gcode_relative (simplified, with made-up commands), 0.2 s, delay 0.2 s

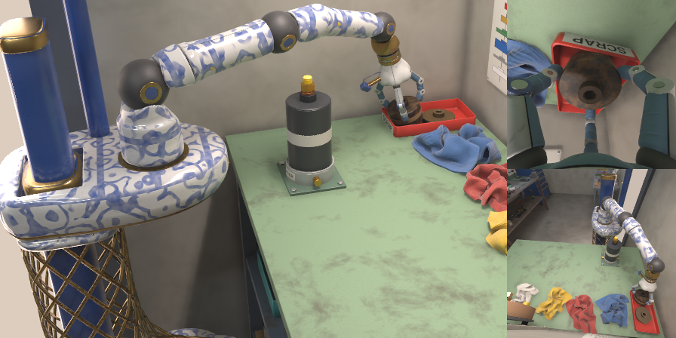R 750 246 67, 30 7 -95, 29 94 17, 84, tips 0 -53 147, 43 24 146, -42 22 146. Base. Camera 55 -1477 926, 13 86 -49, 98 -19 -7

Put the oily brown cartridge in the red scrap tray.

G91 G1 X0.5 Y0.4 Z-1.1 A0.0 B0.0 C0.0 S88.8
M100 (thumb) 0.0 -2.1 0.0
M100 (index) 1.7 1.4 0.2
M100 (middle) -1.1 1.1 0.2
